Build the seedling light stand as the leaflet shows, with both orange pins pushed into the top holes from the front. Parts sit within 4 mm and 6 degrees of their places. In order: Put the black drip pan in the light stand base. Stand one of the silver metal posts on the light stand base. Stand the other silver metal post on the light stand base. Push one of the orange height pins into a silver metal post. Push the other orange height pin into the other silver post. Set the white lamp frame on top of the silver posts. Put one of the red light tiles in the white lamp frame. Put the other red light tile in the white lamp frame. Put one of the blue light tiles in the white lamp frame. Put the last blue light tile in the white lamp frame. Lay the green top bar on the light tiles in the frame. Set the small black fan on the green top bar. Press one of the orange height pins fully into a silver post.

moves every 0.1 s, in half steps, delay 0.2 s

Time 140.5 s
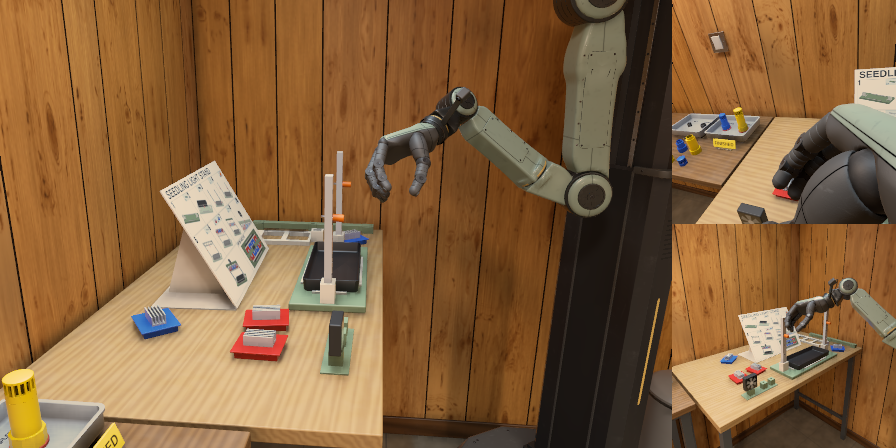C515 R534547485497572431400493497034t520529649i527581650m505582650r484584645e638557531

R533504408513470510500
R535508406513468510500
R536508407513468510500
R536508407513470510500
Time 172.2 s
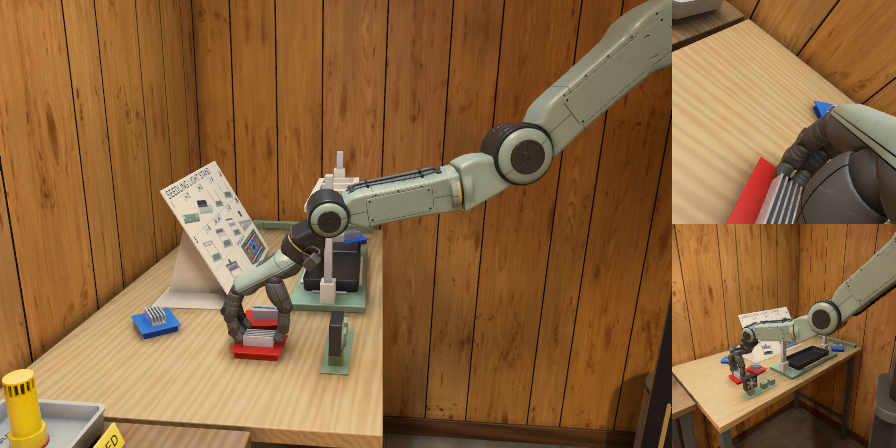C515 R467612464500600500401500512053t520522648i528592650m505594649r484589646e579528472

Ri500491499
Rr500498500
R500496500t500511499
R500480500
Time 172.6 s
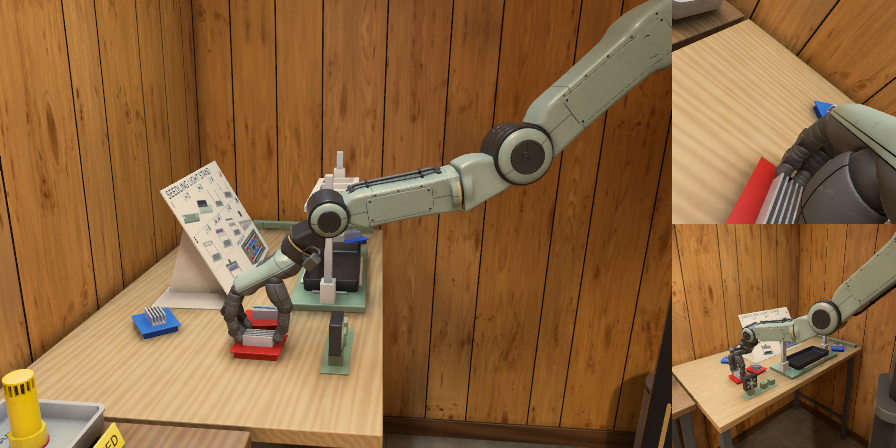C515 R467612464500600500401500512052t520522648i527592650m505593649r484587645e579528472

R500458500
R498432506500500503500
R499412512
R499400519500498503500
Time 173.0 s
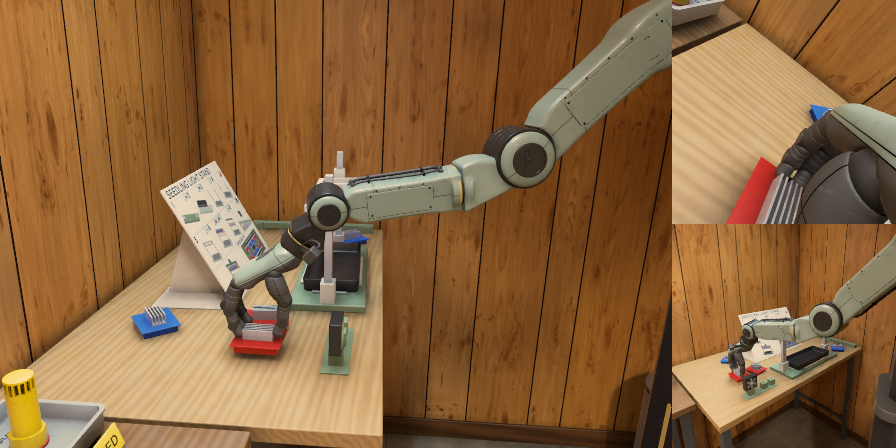C515 R467606464500600500401500512052t519521648i527592650m505592649r484587645e583531472

R497398525500498503500
R494396528500498503500
R494394528500498503500
R495396531500498503500
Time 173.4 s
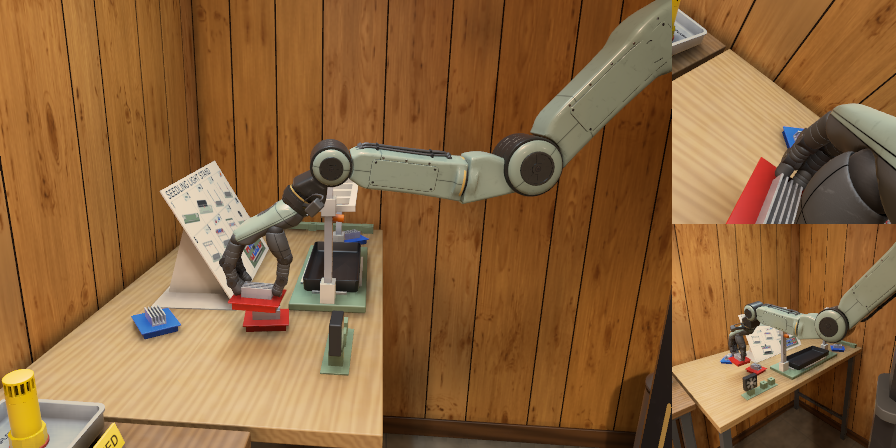C515 R467584468497600500401497511052t519521648i527592650m505592649r484587645e584533475

R495396536500498503500
R498400543500496503500
R505404551498496503500
R511412563496496502500
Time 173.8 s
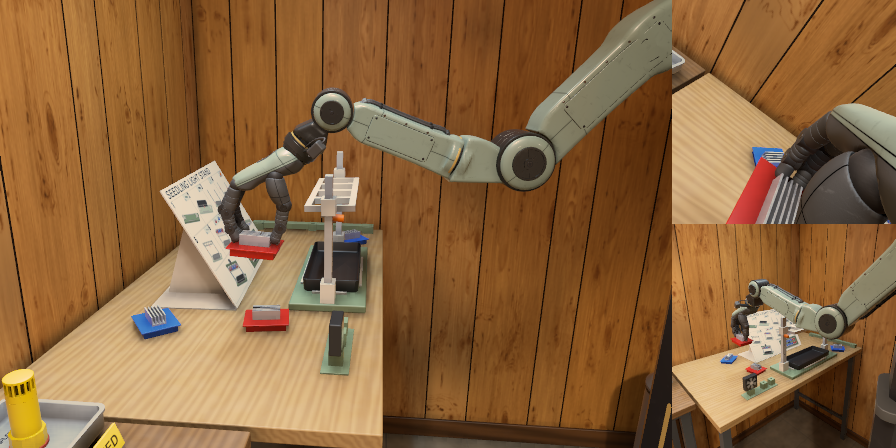C515 R466561475494600501401494509052t519521648i527592650m505592649r484587645e581530478

R520424574496496499500
R527442585494496498500
R534454592494496498500
R539462596498498496500
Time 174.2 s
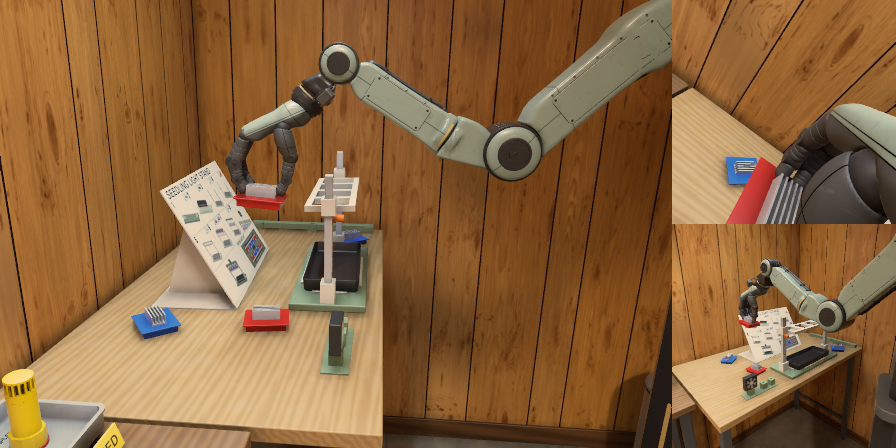C515 R469543490492600498400492506052t519521648i527592650m505592649r484587645e579528487

R541464593
R542466591502500497500
R545466590504502495500
R549470591505502496500
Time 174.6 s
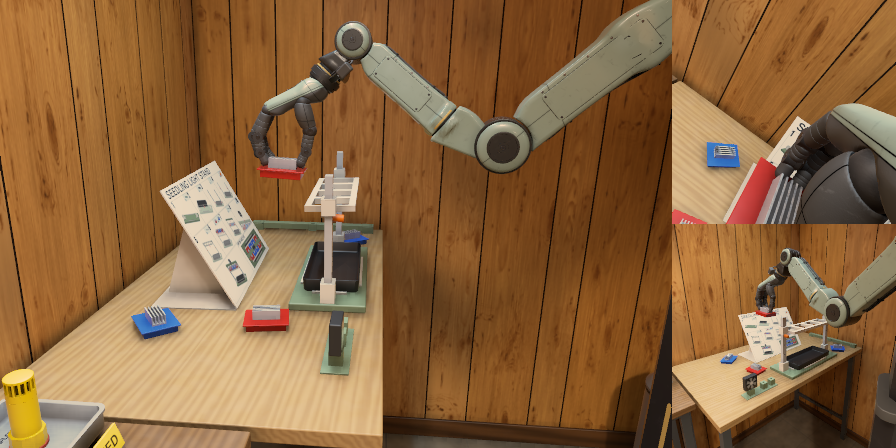C515 R478535510494600496400494504052t519521648i527592650m505592649r484587645e581527498

R553480584506504495500
R560512554
R563546519502502494500
R552574491
